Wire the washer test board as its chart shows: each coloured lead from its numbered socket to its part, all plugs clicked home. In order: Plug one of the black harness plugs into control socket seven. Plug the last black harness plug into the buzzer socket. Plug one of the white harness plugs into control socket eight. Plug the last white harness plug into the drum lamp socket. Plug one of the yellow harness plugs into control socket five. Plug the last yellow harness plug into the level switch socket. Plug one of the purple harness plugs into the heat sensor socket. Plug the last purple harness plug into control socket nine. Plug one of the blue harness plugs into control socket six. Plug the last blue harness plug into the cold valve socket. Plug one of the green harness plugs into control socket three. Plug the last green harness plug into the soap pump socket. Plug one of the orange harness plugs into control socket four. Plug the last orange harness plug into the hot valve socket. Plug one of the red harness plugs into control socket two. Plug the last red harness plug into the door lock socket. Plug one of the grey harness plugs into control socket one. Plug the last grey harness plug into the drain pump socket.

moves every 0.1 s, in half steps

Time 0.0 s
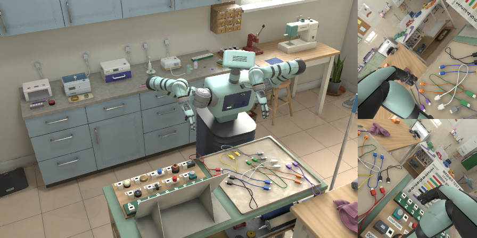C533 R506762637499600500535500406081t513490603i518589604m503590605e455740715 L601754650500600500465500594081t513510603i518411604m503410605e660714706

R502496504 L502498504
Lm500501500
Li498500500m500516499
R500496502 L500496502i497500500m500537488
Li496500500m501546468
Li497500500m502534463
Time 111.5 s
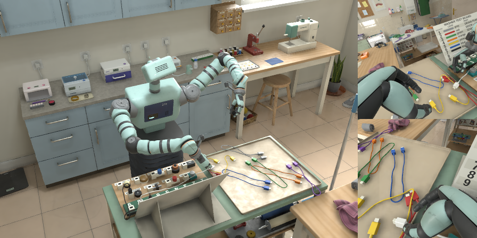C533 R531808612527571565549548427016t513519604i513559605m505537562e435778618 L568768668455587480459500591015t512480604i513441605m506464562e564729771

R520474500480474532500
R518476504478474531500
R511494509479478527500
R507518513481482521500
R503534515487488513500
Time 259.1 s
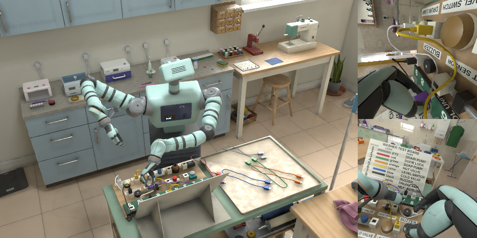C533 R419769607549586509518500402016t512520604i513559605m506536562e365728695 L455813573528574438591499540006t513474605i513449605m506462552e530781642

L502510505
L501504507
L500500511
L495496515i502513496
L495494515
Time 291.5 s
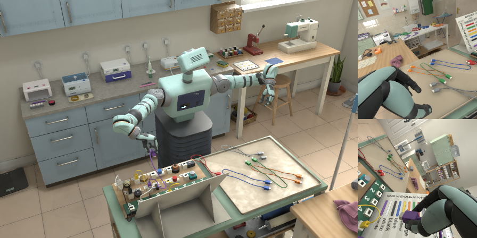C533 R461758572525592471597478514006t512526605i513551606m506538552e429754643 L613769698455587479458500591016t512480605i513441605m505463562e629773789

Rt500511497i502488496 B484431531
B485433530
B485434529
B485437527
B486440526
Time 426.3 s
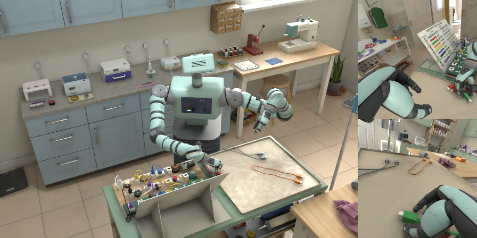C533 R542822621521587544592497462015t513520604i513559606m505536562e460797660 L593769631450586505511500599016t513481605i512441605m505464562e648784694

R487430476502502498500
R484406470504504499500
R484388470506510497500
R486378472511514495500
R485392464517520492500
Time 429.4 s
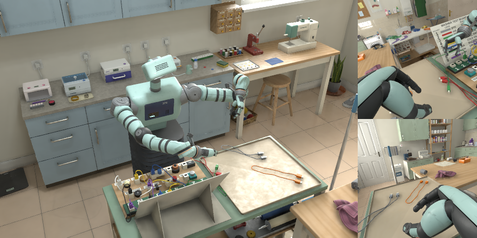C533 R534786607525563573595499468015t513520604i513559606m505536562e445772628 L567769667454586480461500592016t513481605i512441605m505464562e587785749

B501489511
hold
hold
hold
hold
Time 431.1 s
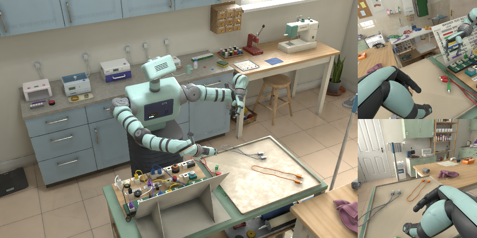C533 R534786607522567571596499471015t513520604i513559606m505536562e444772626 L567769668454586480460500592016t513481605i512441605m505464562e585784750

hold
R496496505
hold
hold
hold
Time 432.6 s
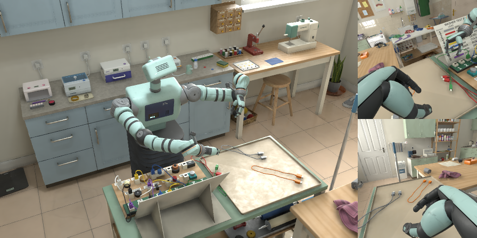C533 R536786608521567571596499473015t513520604i513559606m505536562e446773624 L569769669454586479459500591016t513481605i512441605m505464562e585784751

hold
hold
R495520504
R498546503
R498570503
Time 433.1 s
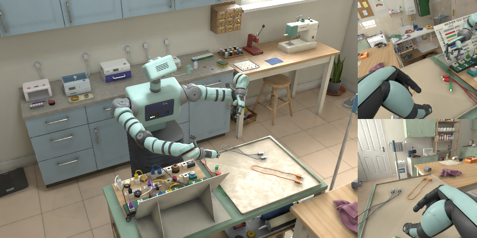C533 R537793608521567571596499473015t513520604i513559606m505536562e446776624 L569769669454586479459500591016t513481605i512441605m505464562e585784751

R499586504500498500500
R499590512
R500586520
R501566521
R500546520
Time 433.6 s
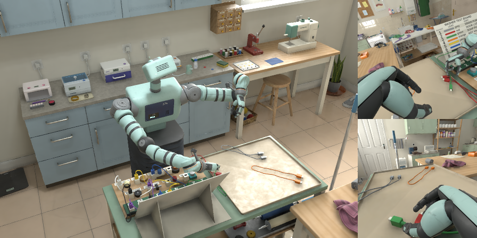C533 R538816612520567572597499474015t513520604i513559606m505536562e446788628 L569769669454586479459500591016t513481605i512441605m505464562e585784751

R499524514
hold
hold
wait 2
R501504511t500502500i500498500
R508512519501502498500t500504499i500495499
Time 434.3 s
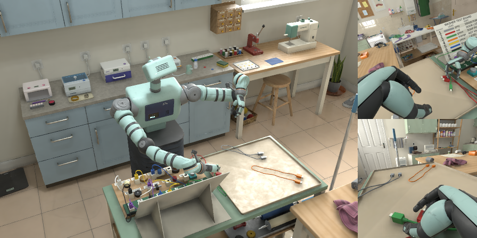C533 R538819613520567571596499474015t513520604i513559606m505536562e447791629 L569769669454586479459500591016t513481605i512441605m505464562e585784751

R511516521t500501500i500498500
R511516521t500503500i500496499
R508516522t500499500i500501500
R503516522498500499500
R501512518t499499500
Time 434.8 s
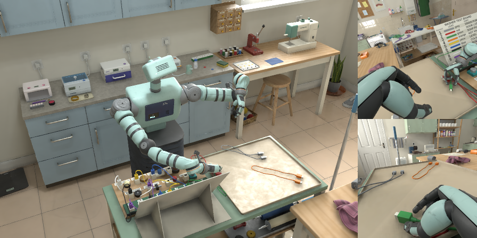C533 R542823618521567572596499473011t513522604i513556605m505536562e447795631 L569769669454586479459500591016t513481605i512441605m505464562e585784751

R500504513
R497500508
hold
hold
Rt500502500i499498500
Rt500504500i499496500
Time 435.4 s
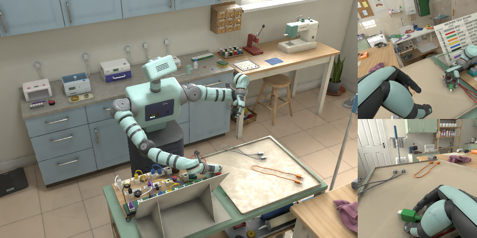C533 R542825620521567571596498473012t512522604i513557605m505536562e447796631 L569769669454586479459500591016t513481605i512441605m505464562e585784751

Ri500496500
Rt500503500i500495500
Rt500503500i500495500
Rt500503500i501495500
Rt500501500i500498500
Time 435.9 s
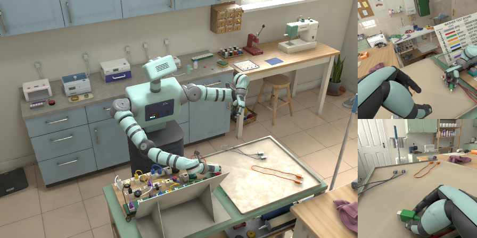C533 R542825620521567571596498473005t513526604i513551606m505536562e447796631 L569769669454586479459500591016t513481605i512441605m505464562e585784751

Rt501503499i501496498
Rt501508498i501492497m500500498
Rt501511497i502489496m500500497
hold
R496492502t501511496i502489496m500500497
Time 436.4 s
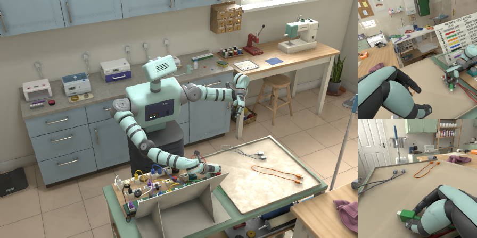C533 R542825620521567571596498473003t513527604i513549605m505536560e447796631 L569769669454586479459500591016t513481605i512441605m505464562e585784751

R496486502
R498476503m500500497
R498468503
R496466502
R496468502t501511497m500500497
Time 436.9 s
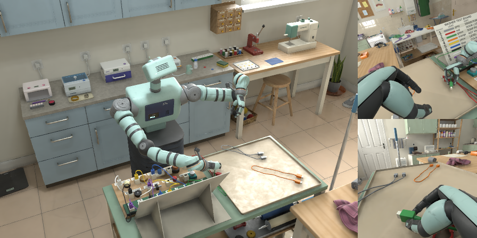C533 R542820620521567571596498473003t513527604i514549605m506536556e446794630 L569769669454586479459500591016t513481605i512441605m505464562e585784751

R496478502
hold
hold
Rm500501499
R496492502t502514496i502487496
R496472502t502518493i503483493e499482492
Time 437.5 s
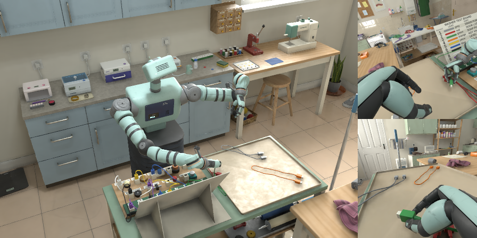C533 R542817620521567571596498473003t513527604i514549605m506537553e446793629 L569769669454586479459500591016t513481605i512441605m505464562e585784751

R495444504500502500500t502519493i503482492
R490416503494506501500t502519493i502480492
R486396499489510501500i500480491
R475392493480520502500t505519493i502481491
R465400493471530505500
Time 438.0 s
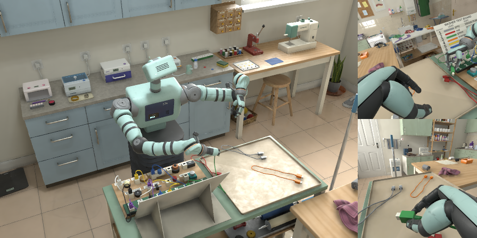C533 R540795619527574562593497464002t512528604i514548605m506537553e438783621 L569769669454586479459500591016t513481605i512441605m505464562e585784751

R459422491465534509500
R456446488466536511500
R454466487465538513500
R453476486465536516500
R453482486465536519500
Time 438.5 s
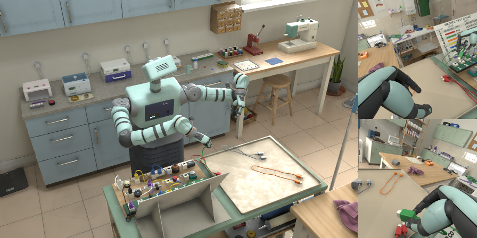C533 R530783615533590527578489438003t514528604i513548605m506537553e424766614 L569769669454586479459500591016t513481605i512441605m505464562e585785751

R451488485466536521500
R451492485469536524500
R451496482469536527500
R451502482471534528500t501520492i503482492
R452506483472534529500
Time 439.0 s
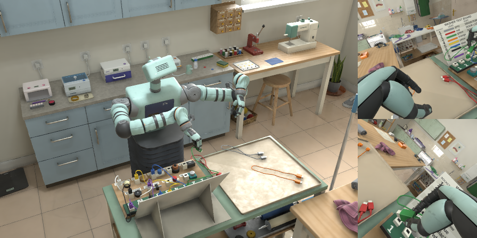C533 R516781608516598488557480420003t514528604i513548605m506537553e423752615 L569769669454586479459500591016t513481605i512441605m505464562e585785751

R454512482474534533500
R455520480476532534500
R456540481477532536500t506518493i497481491
R458558482480532535500t505517493
R465578486487526530500
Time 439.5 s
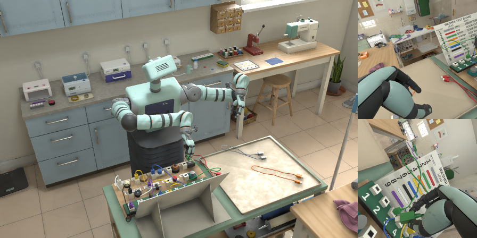C533 R502791601477590464535473410000t509530603i518548605m506537553e431745620 L569769669454586479459500591016t513481605i512441605m505464562e585784751

R475588490492518524500
R482578496495510514500
R490558500498504506500
R496530502
hold
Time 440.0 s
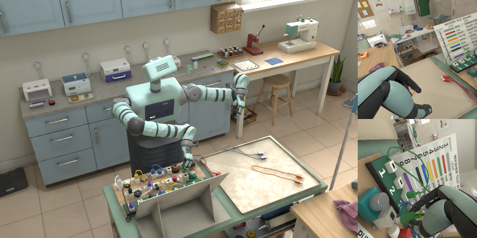C533 R498809600463585463530473409000t508530603i518548605m506537553e437752621 L569769669454586479459500591016t513481605i512441605m505464562e585784751

hold
hold
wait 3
R498498499
hold
hold
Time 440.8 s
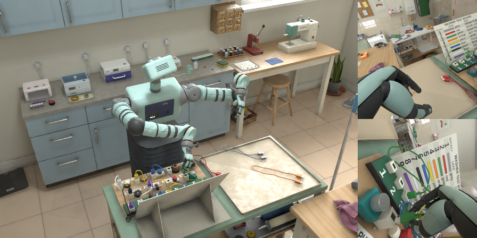C533 R499809599464585463530473409000t507530603i518548605m506537553e437753620 L569769669454586479459500591016t513481605i512441605m505464562e585784751

R496496502
hold
hold
hold
R499494502t507515496i499484493
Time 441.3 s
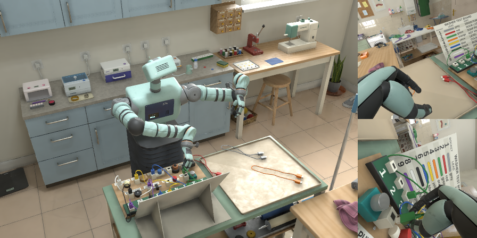C533 R498809599464585463530473409000t508530603i518548605m506537553e437753620 L569769669454586479459500591016t513481605i512441605m505464562e585784751

Rt506513496i498486494
R496492502t506511497i496488495
R496492502
Rt506511497i500488495
Ri501488496
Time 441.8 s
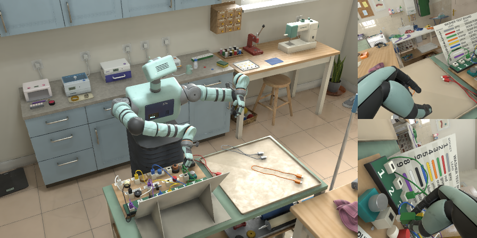C533 R498808599464585463530473409003t509528604i514548605m506537553e437752621 L569769669454586479459500591016t513481605i512441605m505464562e585784751

Rt505511497
Ri502489496
hold
Rt503511497
R498496503498502499500
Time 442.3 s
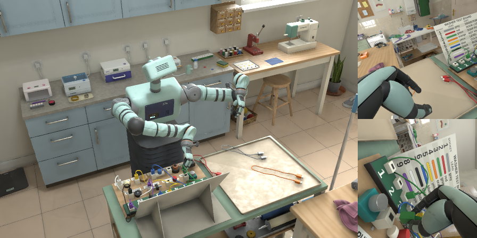C533 R498808599464585463530473409003t510527604i514548606m506537553e437752621 L569769669454586479459500591016t513481605i512441605m505464562e585784751

R501498506492508491500
R503500510487512485500
R503502510491510488500
R499502504e503512500
R496504502
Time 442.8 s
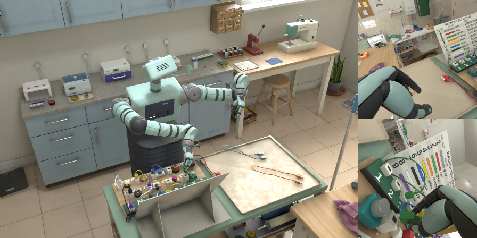C533 R500809601468586460521465409003t510527604i514548605m506537553e440752622 L569769669454586479459500591016t513481605i512441605m505464562e585784751

R496504502
R495502504
R494500505
R494498505502500501500
R495496504506498502500
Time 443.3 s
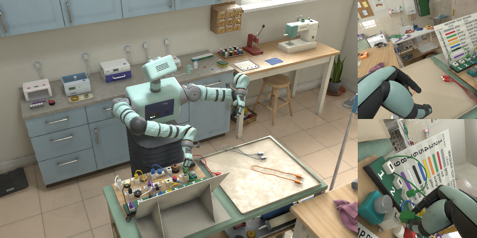C533 R499810601467586461522466408003t511527604i514548605m506537553e440753622 L569769669454586479459500591016t513481605i512441605m505464562e585784751

R496496495514498505500t501511497
R499496489521498509500
R497498490518498506500
R496498495509498505500
R499498502501500508500
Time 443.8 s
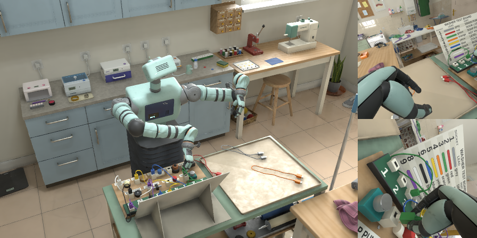C533 R499810599462588471525480405003t509527604i514548605m506537553e438754620 L569769669454586479459500591016t513481605i512441605m505464562e585784751

R502500504495500514500
R506502505491500518500
R509504507490500520500
R508504506491500518500
R505506506493500515500
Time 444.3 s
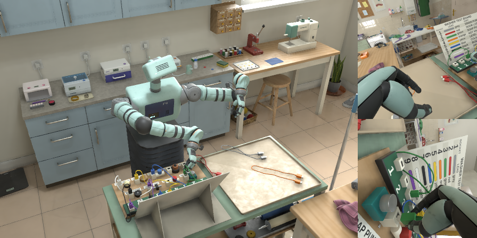C533 R501811600447577465529477407002t507528604i514548605m506537553e446755625 L569769669454586479459500591016t513481605i512441605m505464562e585784751

R502504504t505511497
R499502502499500502500
hold
hold
R496500502500500500500t507510497
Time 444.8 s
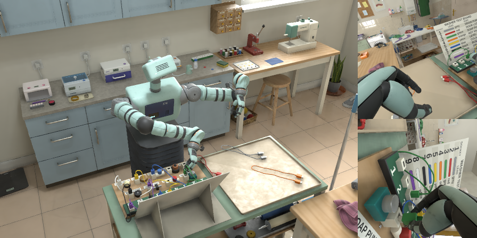C533 R501811601446576464529477407002t507528604i514548605m506537553e448755626 L569769669454586479459500591016t513481605i512441605m505464562e585784751

hold
hold
hold
hold
hold
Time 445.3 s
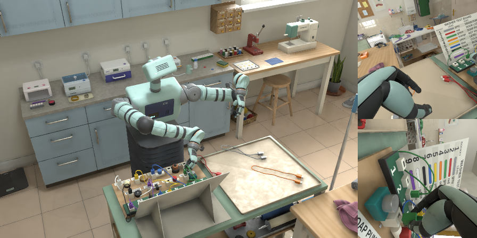C533 R501811601445576464529477407002t507528603i514548605m506537553e449755627 L569769669454586479459500591016t513481605i512441605m505464562e585784751

hold
R490494503501500486500t507512497i501487495
R485490503501500476500t508518494i502481492
R487490500505500484500i503481492
R494494498511500499500
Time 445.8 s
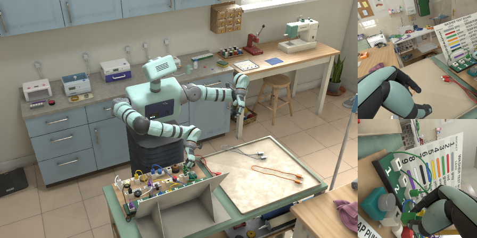C533 R500810601454582466527477407002t510528604i514547605m506537553e444753624 L569769669454586479459500591016t513481605i512441605m505464562e585784751

R500498497513500510500t505519493
R501500496509500515500
R504500498501500516500
R506502502492500514500
R505500504487500507500
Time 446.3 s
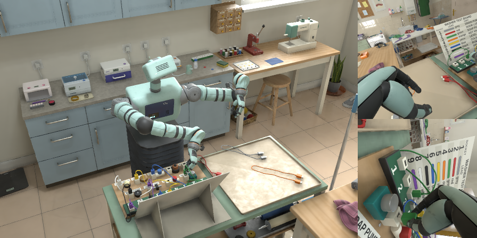C533 R501811600444576468529481406000t511529604i514547605m506537553e448755626 L569769669454586479459500591016t513481605i512441605m505464562e585784751

R502500507489500501500t503517494
R497500508492498497500
R494502505496498495500
R493502502
R494502501
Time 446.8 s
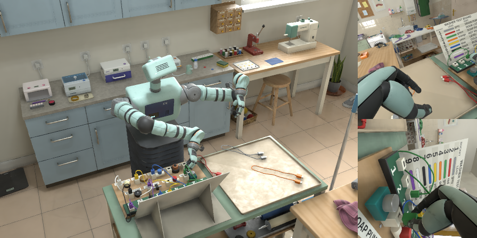C533 R501811601446575463529476407000t510530604i513547605m506537553e449755627 L569769669454586479459500591016t513481605i512441605m505464562e585784751

R497502500
hold
hold
hold
hold
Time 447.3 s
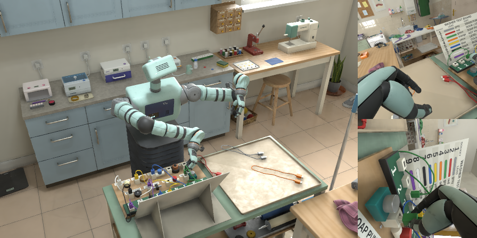C533 R501812601445575463529476407000t509530604i514547605m506537553e449755627 L569769669454586479459500591016t513481605i512441605m505464562e585784751

hold
R499504502498502506500t505520492i504478489
R500508500494504511500t507529485i506470481
R499508502t509530484i507469480
R496508505t510531485i507468480
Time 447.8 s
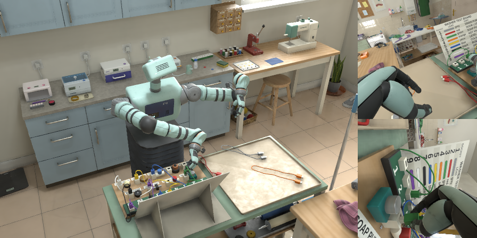C533 R502812600441572462529475408000t505531603i514547605m506537553e452756629 L569769669454586479459500591016t513481605i512441605m505464562e585784751

R495508506t511529485i506468480
R496510505
R498510503
R497510500
R494510501t517527487
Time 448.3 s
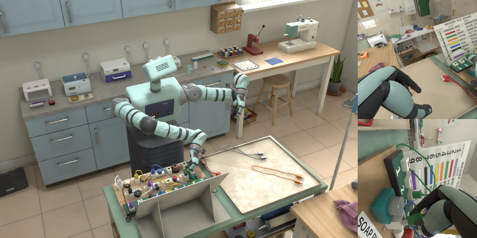C533 R502814600441572462529475408000t499535600i515545605m506537553e452757629 L569769669454586479459500591016t513481605i512441605m505464562e585784751

R492508501
R489506504t522525487
R487508507
R488508509
R492506507500500500500t518525488i505471481
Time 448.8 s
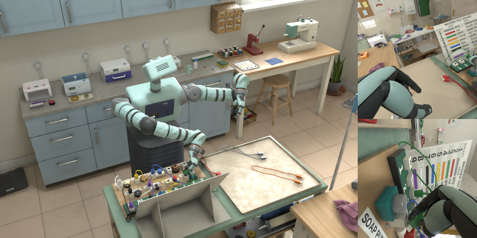C533 R501815601441572462529475408000t495538598i516536601m506537553e452757629 L569769669454586479459500591016t513481605i512441605m505464562e585784751

R496504505i504478485
R500502503
Rt521518493i502491494
R497498500t512512494i500501502
Rt507508496i499503504m500499500
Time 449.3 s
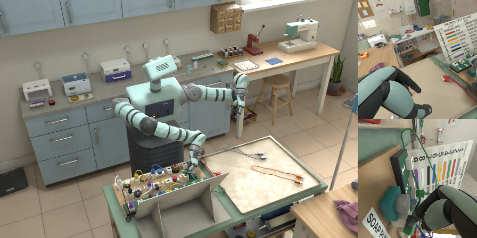C533 R501816601441572462529475408000t510551595i519519591m506539553e452758629 L569769669454586479459500591016t513481605i512441605m505464562e585784751

Rt506506498i499504503
Rt502482510i495523514m500497510
Rt502482509
Rt503486507
Rt504491505
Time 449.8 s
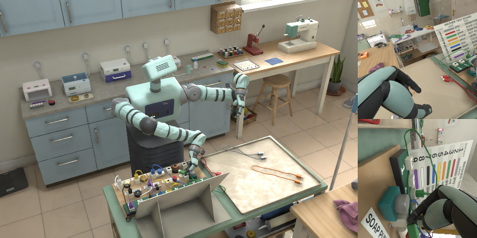C533 R501816601441572462529475408000t508543601i516532601m506536562e452758629 L569769669454586479459500591016t513481605i512441605m505464562e585784751

hold
Rt505491503i498508503
Ri498509503
hold
Rt509520489i504482488m500500497
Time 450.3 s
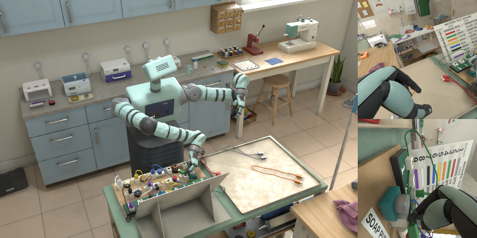C533 R501816601441572462529475408000t507542601i516533601m506536563e452758629 L569769669454586479459500591016t513481605i512441605m505464562e585784751

R496496502t508515493i503487493
Rt507510496i502492496
Rt506505499i501494497m500500497
Rt506503499i501495497
Rt506503499i501496497m500500497
